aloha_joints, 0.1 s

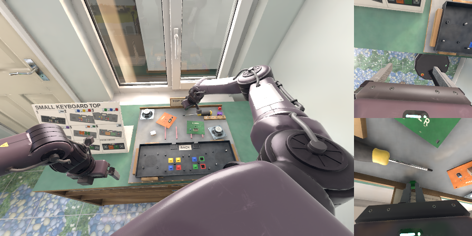R joints 77 50 -119 58 -29 3 111, 621 -455 43, 41 -3 -91, 6 100 0, 11. L joints 104 32 -121 115 -64 2 139, 404 123 174, 0 0 -100, -50 -86 0, 110. Torso joints 768. Base. Head -33 51. Camera 120 -43 733, 52 -34 -78, -55 -84 0
[1.821, 0.566, -2.113, 2.001, -1.116, 0.027, 2.428, 1.00, 1.340, 0.873, -2.069, 1.012, -0.503, 0.059, 1.932, 0.10, 0.768, 0.000, 0.000, 0.000, -0.580, 0.891]

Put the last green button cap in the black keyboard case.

[1.820, 0.566, -2.113, 2.001, -1.115, 0.027, 2.428, 1.00, 1.349, 0.878, -2.067, 1.021, -0.511, 0.057, 1.931, 0.07, 0.768, 0.000, 0.000, 0.000, -0.580, 0.891]
